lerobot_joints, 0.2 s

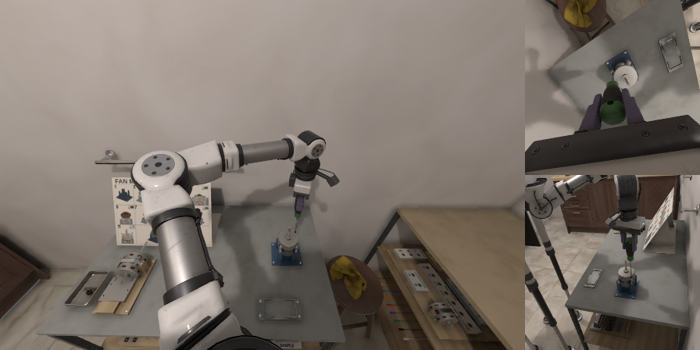R joints -23 109 88 105 71 87 -140, 651 -249 269, -1 0 -100, -86 51 0, 31. Torso joints 659. Base. Camera 256 -20 707, 79 -19 -58, -23 -97 0
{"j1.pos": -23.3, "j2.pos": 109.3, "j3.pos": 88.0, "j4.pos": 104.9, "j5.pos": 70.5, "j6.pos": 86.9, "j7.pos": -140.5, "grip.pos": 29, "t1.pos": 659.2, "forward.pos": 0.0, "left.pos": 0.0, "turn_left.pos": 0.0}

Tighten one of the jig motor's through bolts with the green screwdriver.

{"j1.pos": -23.1, "j2.pos": 112.1, "j3.pos": 90.7, "j4.pos": 104.9, "j5.pos": 68.6, "j6.pos": 84.1, "j7.pos": -163.4, "grip.pos": 20, "t1.pos": 659.1, "forward.pos": 0.1, "left.pos": 0.0, "turn_left.pos": 0.0}
